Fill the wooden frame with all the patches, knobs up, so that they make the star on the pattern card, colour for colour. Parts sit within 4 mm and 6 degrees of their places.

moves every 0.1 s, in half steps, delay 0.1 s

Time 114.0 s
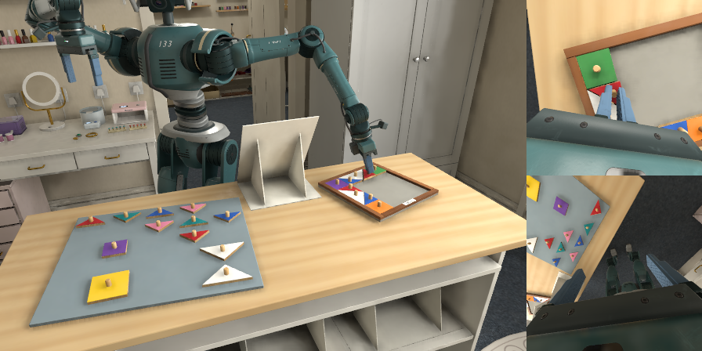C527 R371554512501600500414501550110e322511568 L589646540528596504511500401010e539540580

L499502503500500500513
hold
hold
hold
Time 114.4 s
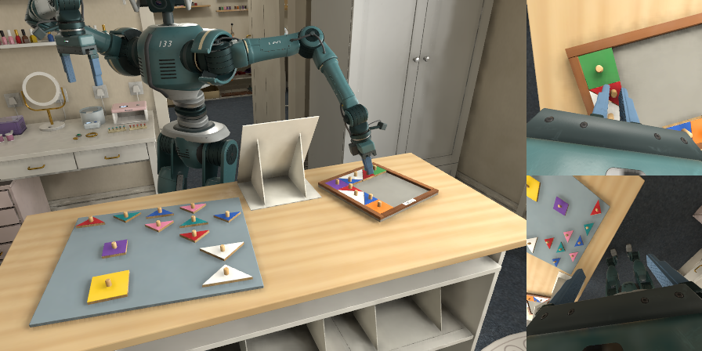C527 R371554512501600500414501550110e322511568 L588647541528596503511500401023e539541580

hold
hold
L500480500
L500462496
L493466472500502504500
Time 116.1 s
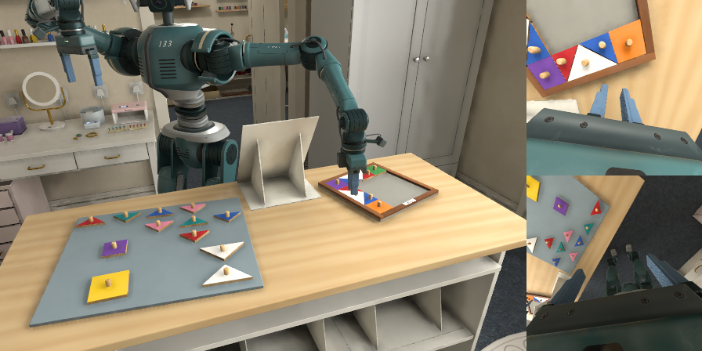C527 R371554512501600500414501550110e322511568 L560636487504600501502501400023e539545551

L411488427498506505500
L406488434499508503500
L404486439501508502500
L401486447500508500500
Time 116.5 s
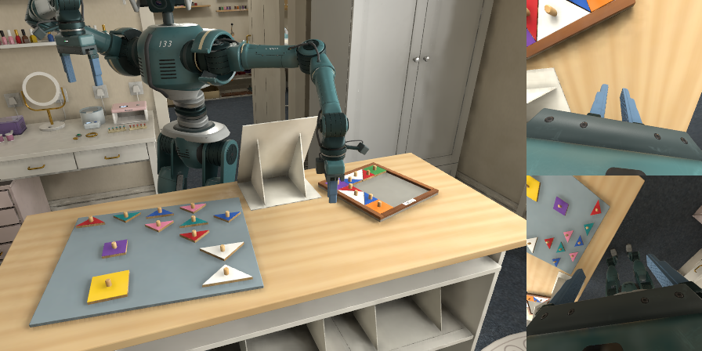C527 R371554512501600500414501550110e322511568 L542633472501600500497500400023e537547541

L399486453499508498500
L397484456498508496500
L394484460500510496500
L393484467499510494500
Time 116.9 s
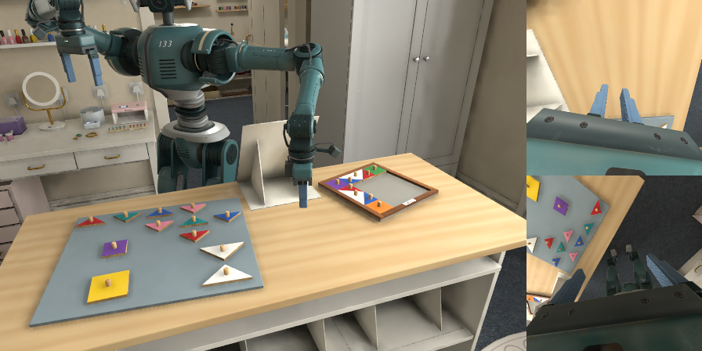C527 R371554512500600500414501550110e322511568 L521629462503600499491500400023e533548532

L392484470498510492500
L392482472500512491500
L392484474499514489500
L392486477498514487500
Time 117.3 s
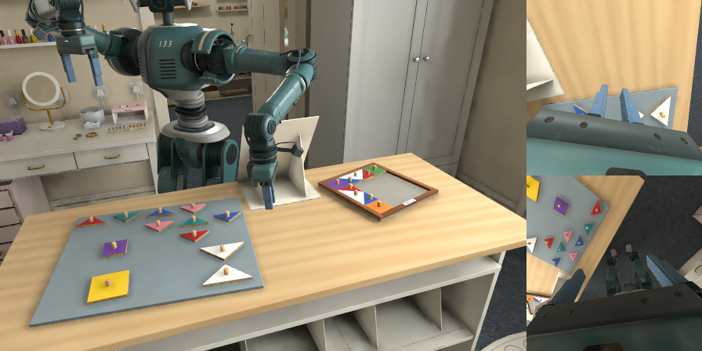C527 R371554512500600500414501550110e322511568 L499626456509600499483500401023e528550522

L390488478496514488500e449504439
L389490480496514488500e440500434
L392494481495514487500
L390496482496516484500
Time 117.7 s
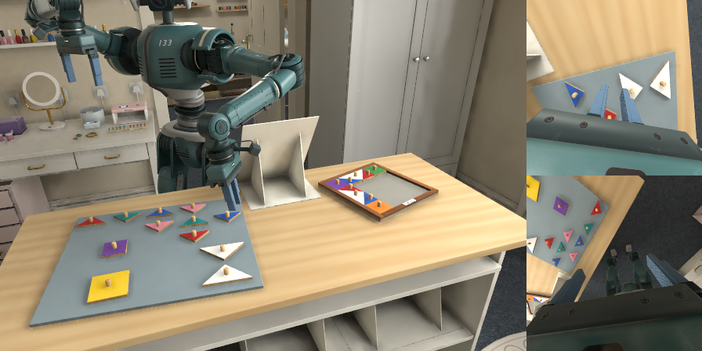C527 R371554512500600500414501550110e322511568 L476623452518598495473500404023e517551510

L391498484495516485500
L392504486495516485500
L392510486495518485500
L390514487493518486500
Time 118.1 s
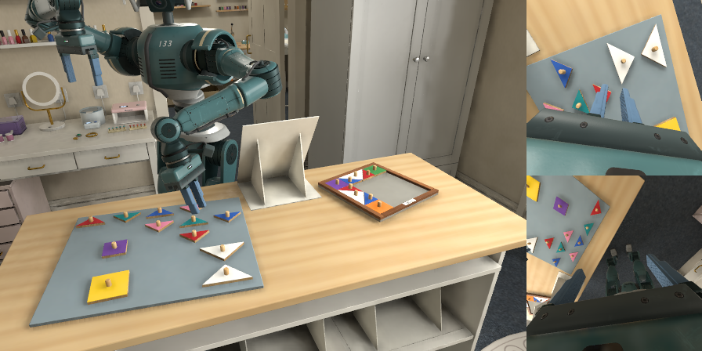C527 R371554512500600500414501550110e322511568 L453623448529595489462501407023e500553497

L393518487493516486500
L391522488492518484500
L392528490490518485500e382514480
L393532492490518485500
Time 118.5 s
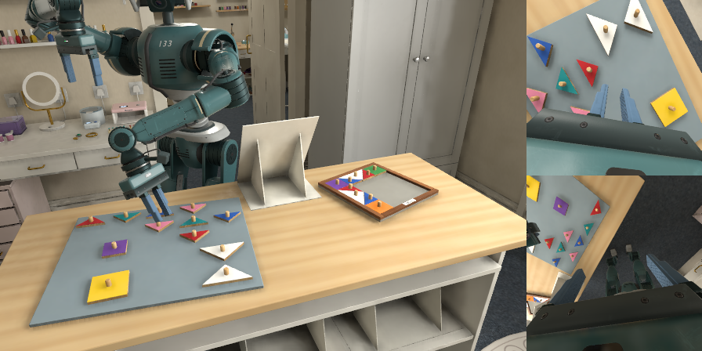C527 R371554512500600500414501550110e322511568 L431627445537591480451501413023e478557490

L397532492491516487500
L396538495489516488500
L401540495489516488500
L420536498491514491500
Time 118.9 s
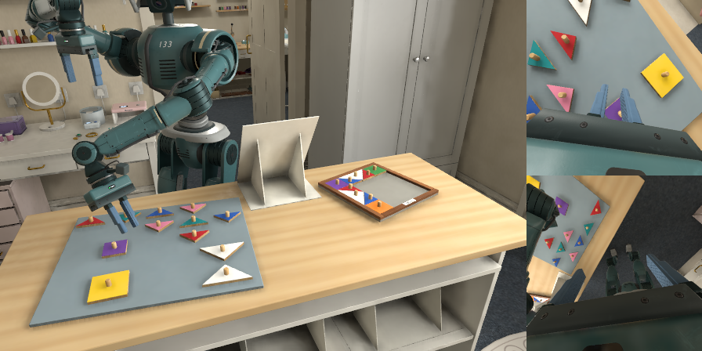C527 R371554512500600500414501550110e322512568 L409635444543585469441501419023e452562490

L442526500495510494500
L470514499496506497500
hold
hold
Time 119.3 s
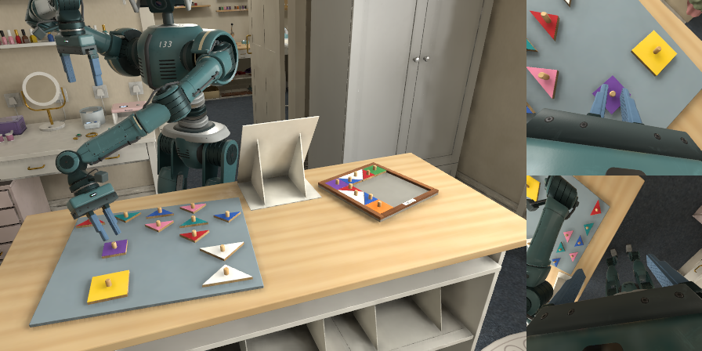C527 R371554512501600500414501550110e322512568 L398639444545581464437501423023e436567495

hold
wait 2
L499500498
hold
hold
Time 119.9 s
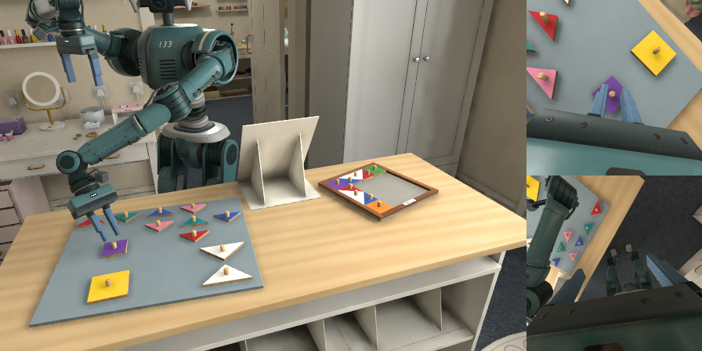C527 R371554512501600500414501550110e322512568 L398639444545582463436500423023e436567495

hold
L500514500
L500526500
L500530500
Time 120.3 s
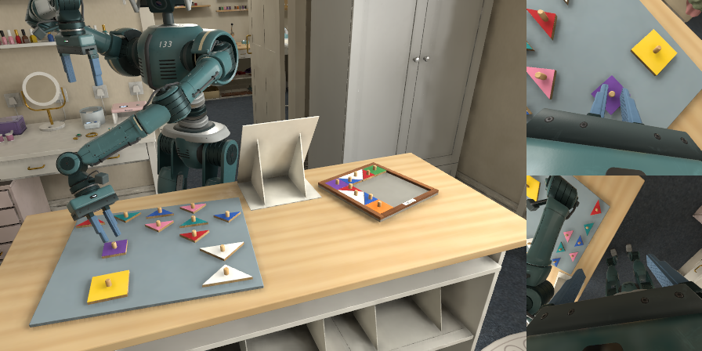C527 R371554512501600500414501550110e322512568 L398641444545582463436500423023e436568495

L500522500500500500477
hold
hold
hold
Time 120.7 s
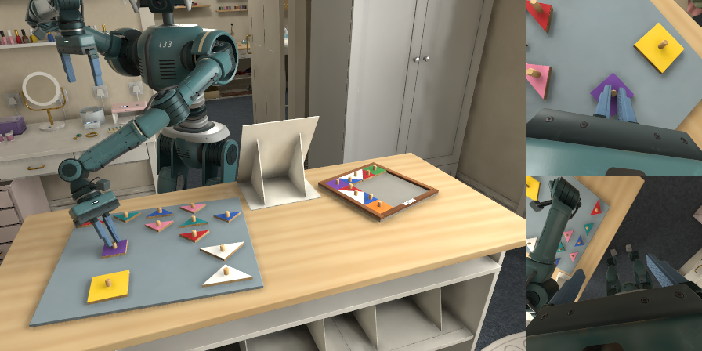C527 R371554512501600500414501550110e322512568 L398645444545582463436500423012e434570496

L500494500
L500470500
L500450500
L500458500
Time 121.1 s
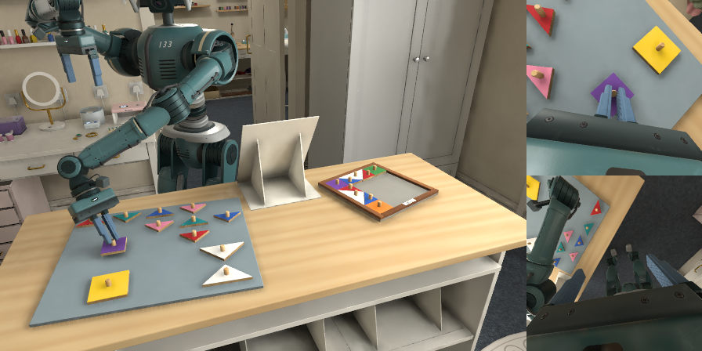C527 R371554512501600500414501550110e322512568 L398641444545582463436500423011e435569496

L502484499
hold
hold
L528492506500496500500
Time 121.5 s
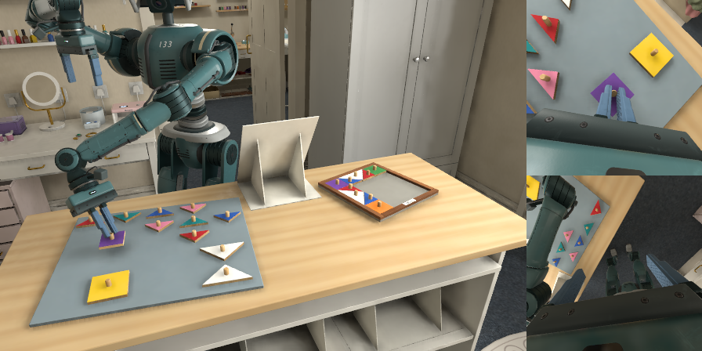C527 R371554512501600500414501550110e322512568 L398637443545582464436500423011e437566494

L562484511500490500500
L592476514500486500500
L605472516500484500500
L613472519500484500500
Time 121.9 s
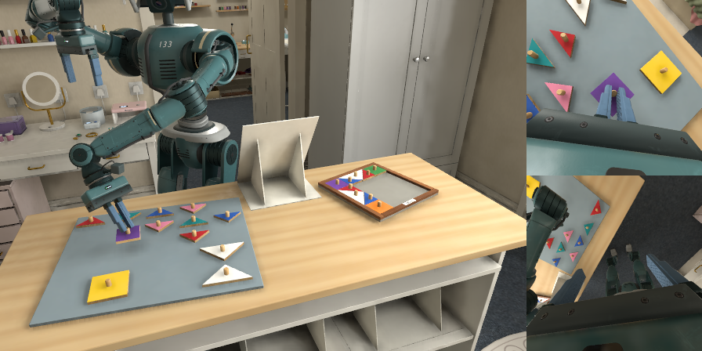C527 R371554512501600500414501550110e322512568 L412634446547582466442500419011e448563490

L616472520502484499500
L616474520502486499500
L613476519502486499500
L616478520500488500500
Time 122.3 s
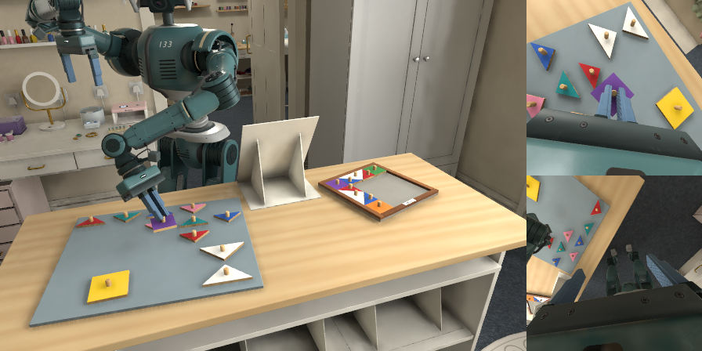C527 R371554512501600500414501550110e322512568 L435628450550582471450500413011e471558489

L614478521500488500500e600474525
L616478520500490500500
L611478520502490499500
L614480521502492499500
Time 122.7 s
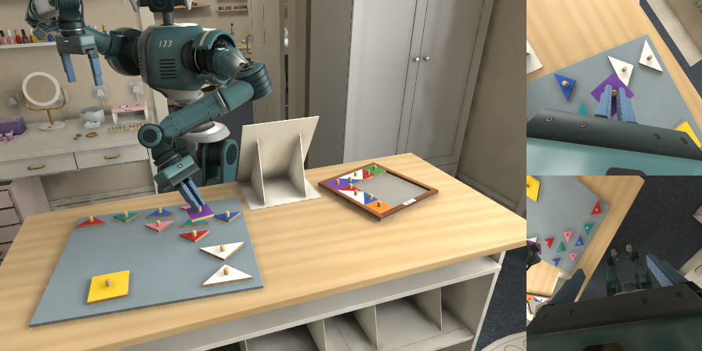C527 R371554512501600500414501550110e322511568 L459624454551582475457499410011e493553494

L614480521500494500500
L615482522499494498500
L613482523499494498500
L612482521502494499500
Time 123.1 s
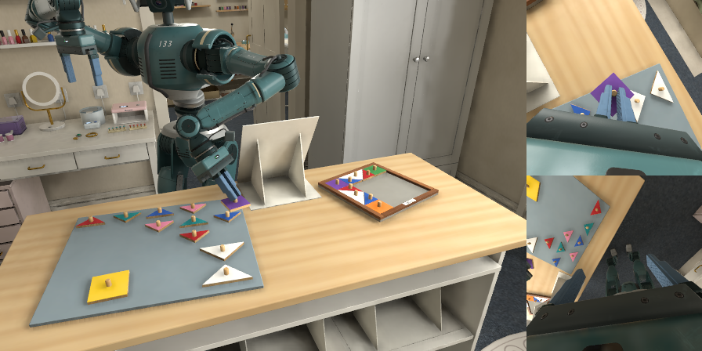C527 R371554512501600500414501550110e322511568 L482620459553582477461499408011e512551506

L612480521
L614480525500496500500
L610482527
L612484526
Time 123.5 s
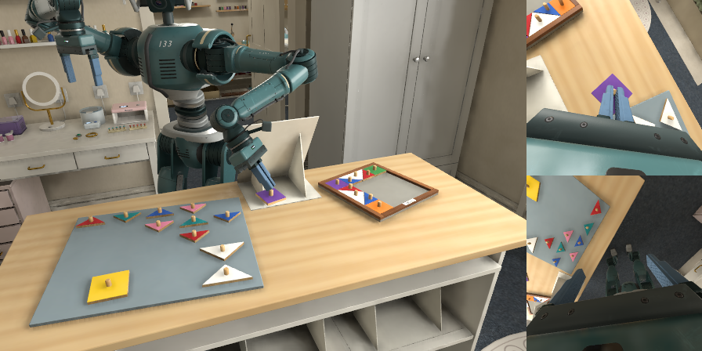C527 R371554512501600500414501550110e322511568 L506616464553582479464499407000e527550522

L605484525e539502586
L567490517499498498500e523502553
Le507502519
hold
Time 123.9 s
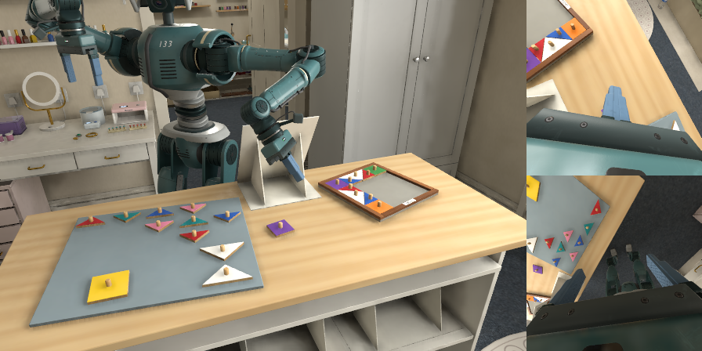C527 R371554512501600500414501550110e322512568 L523614468553582479465499406000e536550538

hold
hold
L514500513501490502523
L525500528503480505500
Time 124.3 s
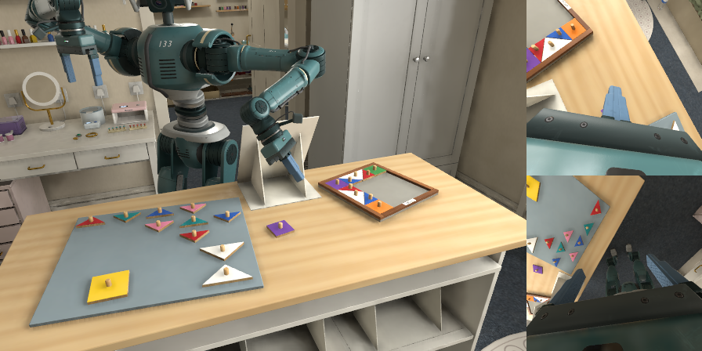C527 R371554512501600500414501550110e322511568 L523614468554582479465499406000e536550538

L534500536502470508500
L537502537502464508500
L536504535502462508500
L531506529500462509500
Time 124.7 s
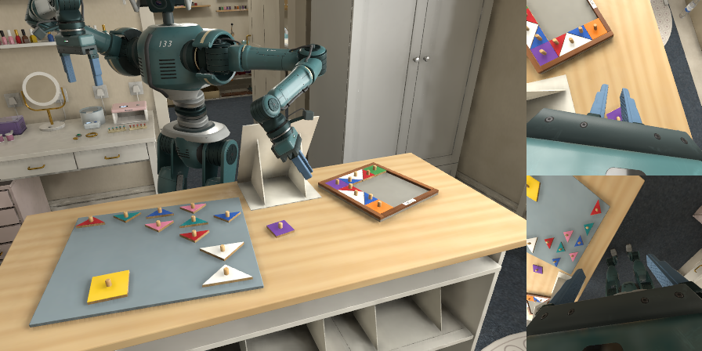C527 R371554512501600500414501550110e322511568 L530614475552585493487500401023e537550543

L526510520501462511500
L520514512501462511500
L510524502500462509500
L503532492499462507500
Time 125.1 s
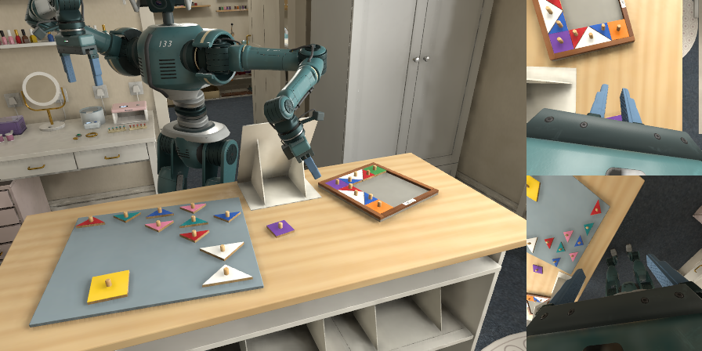C527 R371554512501600500414501550110e322511568 L535616479546589507515500401023e537550544

L491540482500462504500
L479546477499462503500
L466550473499462498500
L456550471502462495500
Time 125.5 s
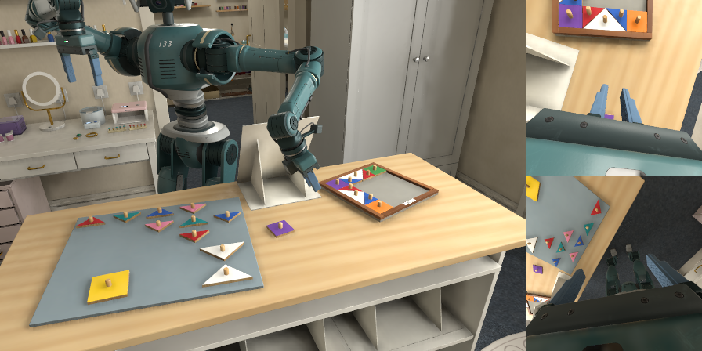C527 R371554512501600500414501550110e322511568 L533624476540590517538501407023e534550534

L444548470505462493500
L436544472507464492500
L431540475508464489500e426510412
L430532477510466488500
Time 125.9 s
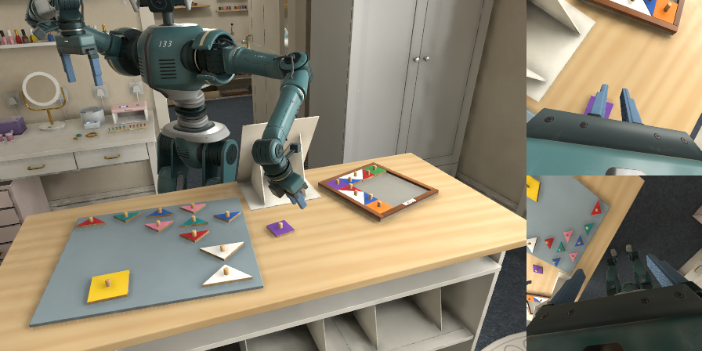C527 R371554512500600500414501550110e322511568 L520635469538587533564501423023e523552516

L436522481508472489500
L450518490508480494500
L473508496
L493502499502498499500
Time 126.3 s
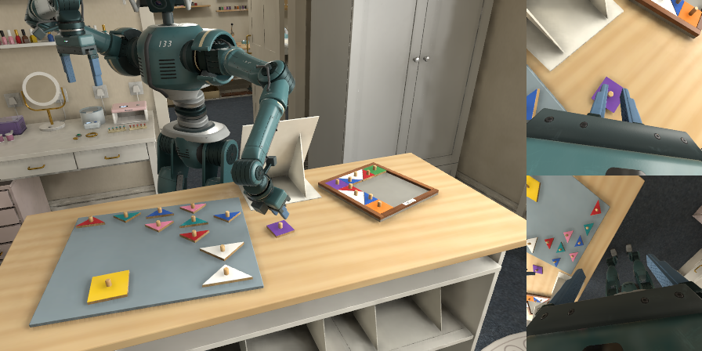C527 R371554512501600500414501550110e322511568 L508640466536581545577501436023e508555503

hold
hold
L504522503
L505542504
L505542504
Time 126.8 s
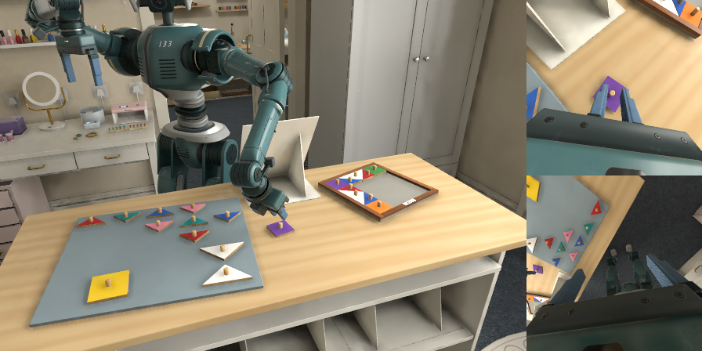C527 R371554512501600500414501550110e322511568 L508640466536581545577501436023e507556502

L500526500500500500477
L500510500
hold
L500498500
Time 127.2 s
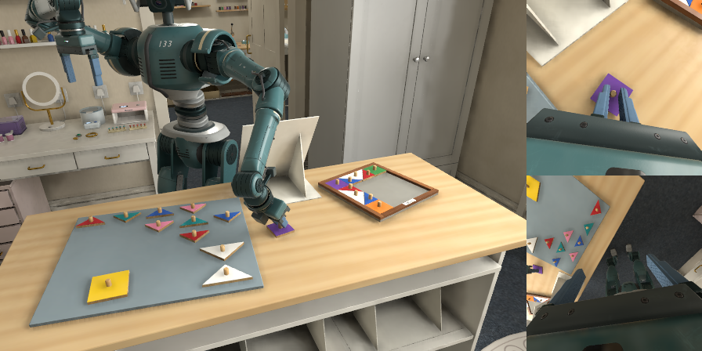C527 R371554512501600500414501550110e322511568 L508647467536581546577501437013e504559501

L500492500
L500462500
L500436500
L500448500
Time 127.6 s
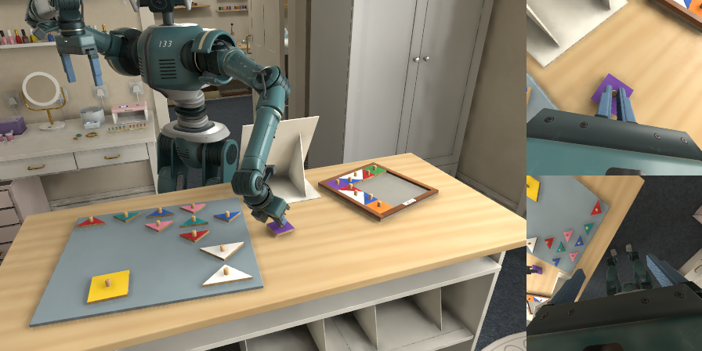C527 R371554512501600500414501550110e322511568 L508644467536581546577501436010e506557501

hold
L500498500
hold
L504500500500502500500
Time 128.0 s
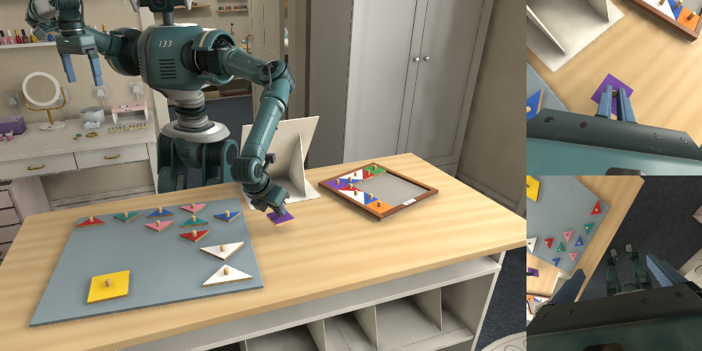C527 R371554512501600500414501550110e322511568 L508637467536581546577501436010e509555503

L531498500500508500500
L564496501500518500500
L596492503500526500500
L612490504500532500500
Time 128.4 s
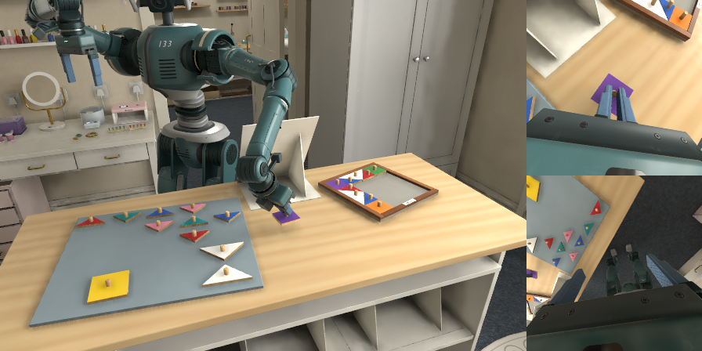C527 R371554512501600500414501550110e322511568 L515637467539581543573501432010e511554505

L621488503499534498500
L620488502499534498500
L618488503500534500500
L619486504500534500500
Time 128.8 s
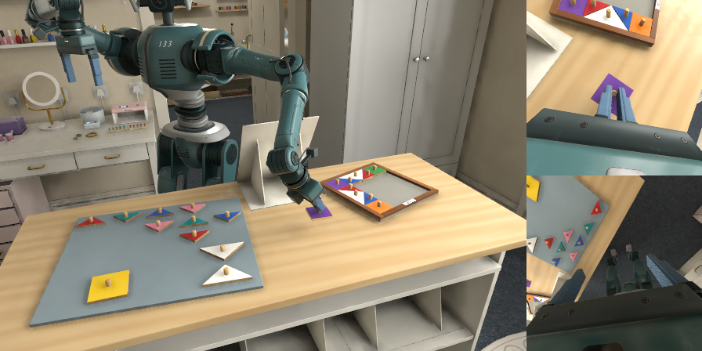C527 R371554512501600500414501550110e322511568 L539635468548581533556501417010e521553514

L617486505499534498500
L617486505499534498500
L615484506499534498500
L615484509500534500500
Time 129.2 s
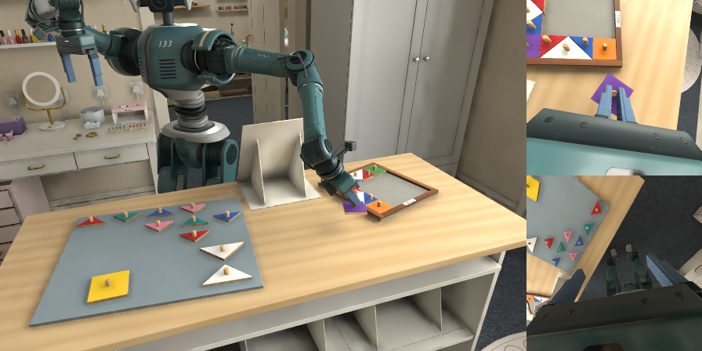C527 R371554512501600500414501550110e322511568 L563632469554581520534501406010e528551523

L616482515500536500500e523500545
L612484521498536501500e523502549
L606488536497536499500e527504562
L598492551497538499500e529498570
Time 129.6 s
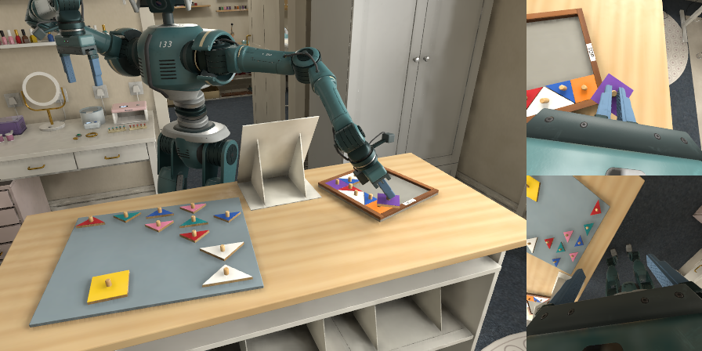C527 R371554512501600500414501550110e322512568 L587629472557582506509500400010e533551532

L586502568500540500500e527500583
L577508580500542500500e525502588
L565518588498540501500
L561522593500540500500
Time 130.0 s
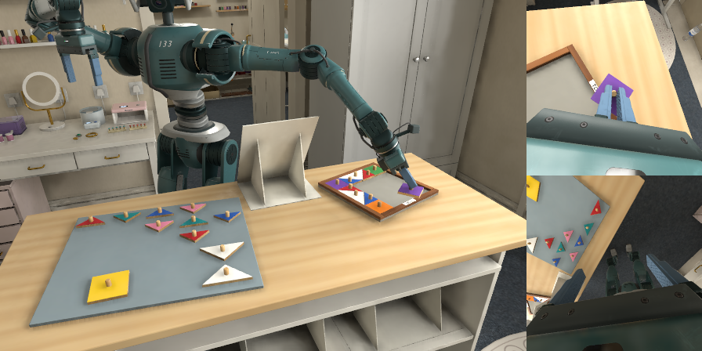C527 R371554512501600500414501550110e322511568 L604629482557582491485500401010e538551548

L554526593500538500500
L548528590500538500500
L536526576500532500500
L527520558502524499500
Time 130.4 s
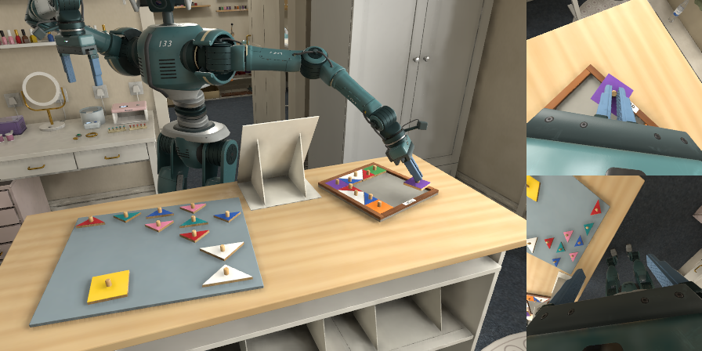C527 R371554512501600500414501550110e322511568 L617635503550582473455498411010e540556564

L514512531
L504504512502506499500
hold
hold
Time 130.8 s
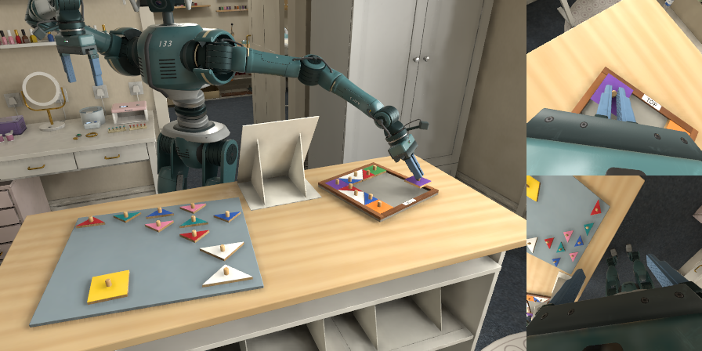C527 R371554512501600500414501550110e322511568 L621638511547582467445498416010e539562570

L500518500
L500534500
L500538500
L500528500
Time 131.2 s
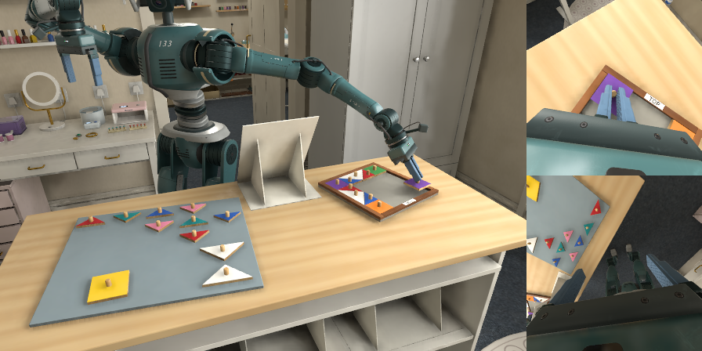C527 R371554512501600500414501550110e322511568 L621640511547582467445498417010e539565569

L503516501
L507508501
L506506499
L502504499500500500513
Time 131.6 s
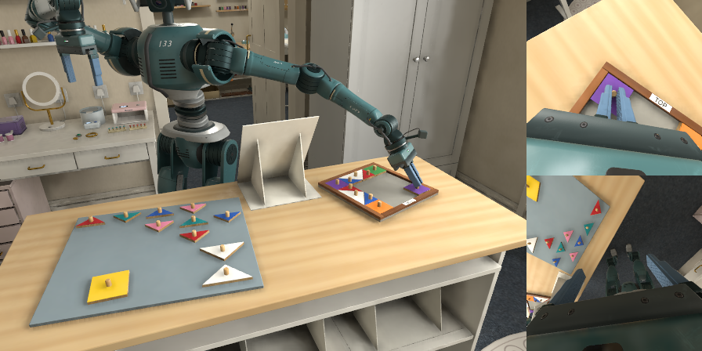C527 R371554512501600500414501550110e322511568 L621645511547582467445498417010e538569566

hold
hold
hold
hold
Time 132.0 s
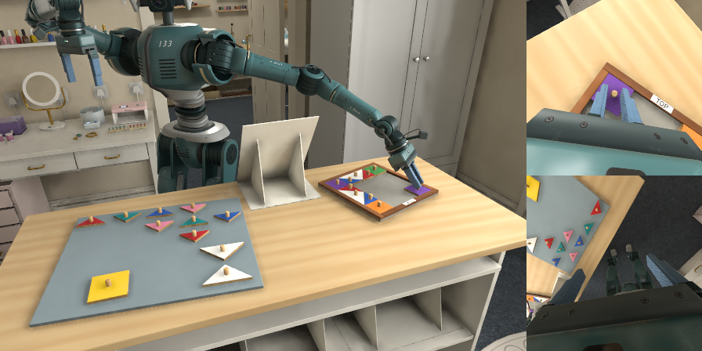C527 R371554512501600500414501550110e322511568 L621646511547582467445498417023e538569566

hold
L500480500
L497460495501500502500
L480462479505504504500e507464510
L458478457505506506500
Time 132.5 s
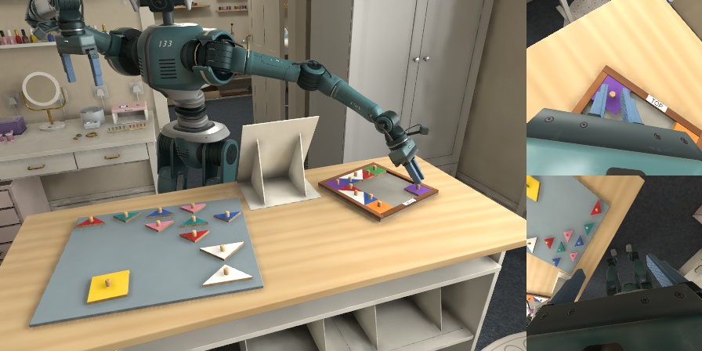C527 R371554512501600500414501550110e322511568 L621642511547582467445498417023e539566567

L439486437507508510500
L425484424509510513500
L422484421510510515500
L421484419509510513500e501476462
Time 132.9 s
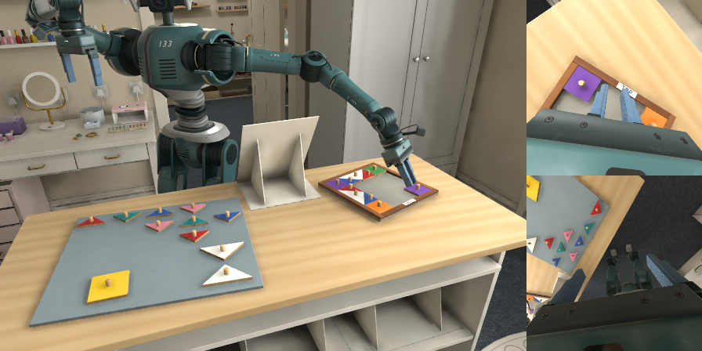C527 R371554512501600500414501550110e322511568 L608637497538587470439499420023e540558564

L421484419511510512500e498482456
L422484421511510512500e496488453
L421484419511510512500
L420488422508510512500
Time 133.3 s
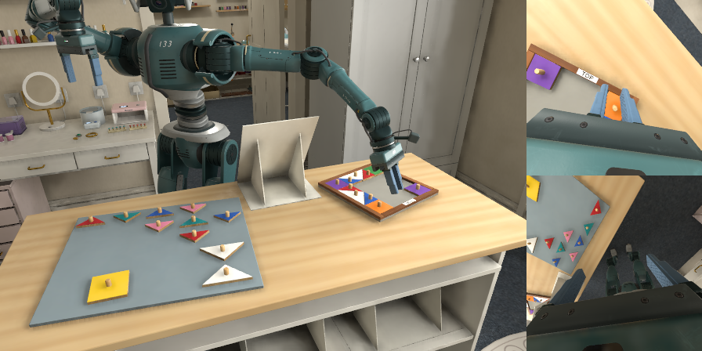C527 R371554512500600500414501550110e322511568 L591634481528592474434499425023e540554555

L415492422506508508500
L414496427505508506500
L412500433505508504500
L408504435502506504500e484500456
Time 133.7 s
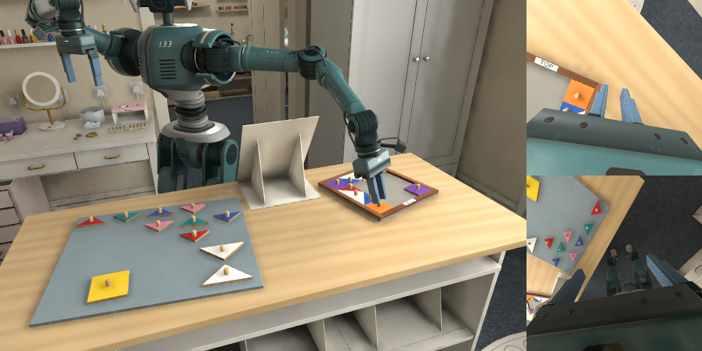C527 R371554512501600500414501550110e322512568 L574632465522595477429499429023e538551544

L406508440501504502500e485502458
L405508441500506500500e482500455
L402510444e479500455
L400508445499506498500
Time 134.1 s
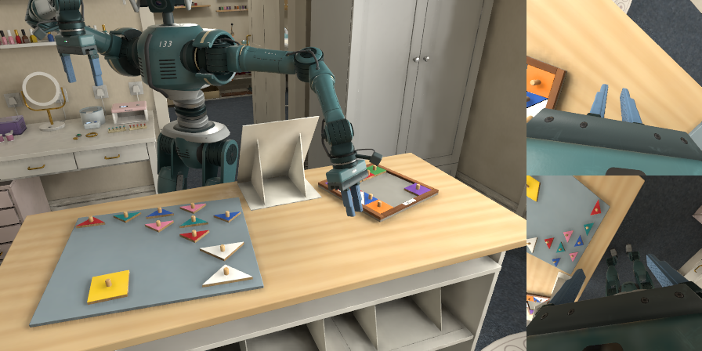C527 R371554512501600500414501550110e322512568 L554633453520595477427500432023e534551535

L398510446497506499500
L402510449497506499500
L400510450497504499500
L399510451499504498500
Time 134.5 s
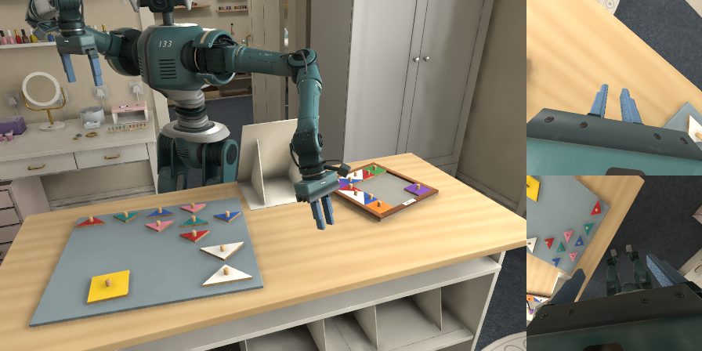C527 R371554512500600500414501550110e322511568 L534635442521595475424499435023e529551524

L399510451497506499500
L399508451496506497500
L400510454496506497500
L398508453496506497500e439498441
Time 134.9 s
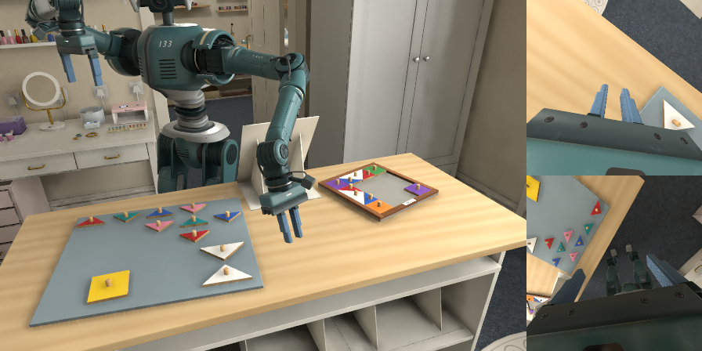C527 R371554512500600500414501550110e322511568 L513637432521594473422500437023e520552513

L398510453496506497500e433502444
L395506453494504496500e432508450
L399510457494504496500e429514453
L399506457494506496500e424510456
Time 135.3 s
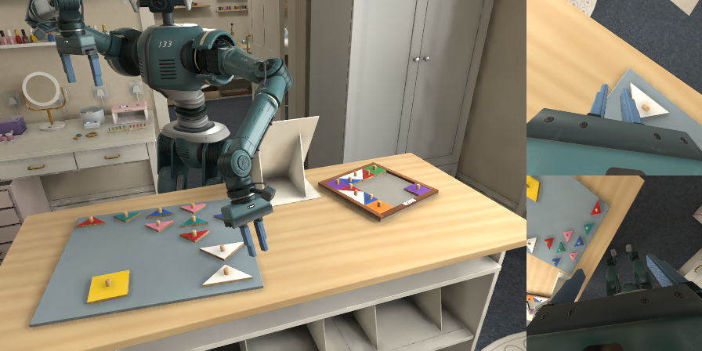C527 R371554512501600500414501550110e322512568 L491639422523592469420500440023e506553501

L417506466495506496500
L438504475496504497500
L469502487
hold
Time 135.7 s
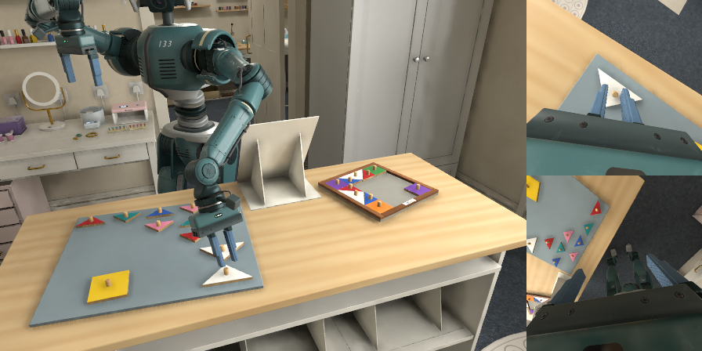C527 R371554512501600500414501550110e322511568 L476640415524591466418500443023e493555494

hold
hold
L500514500
L501526502
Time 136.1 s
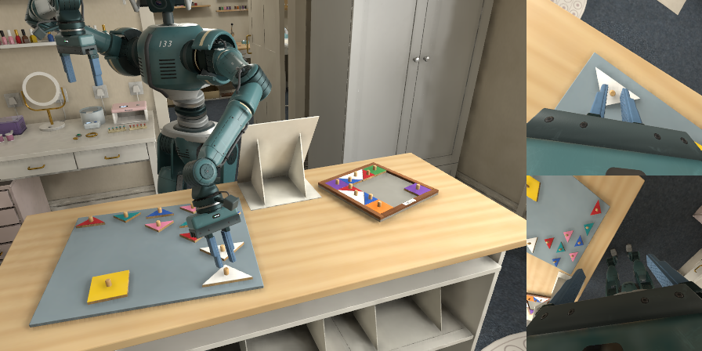C527 R371554512501600500414501550110e322511568 L475640415524591466418500443023e492555494

L501530502
L500522500500500500477
hold
hold
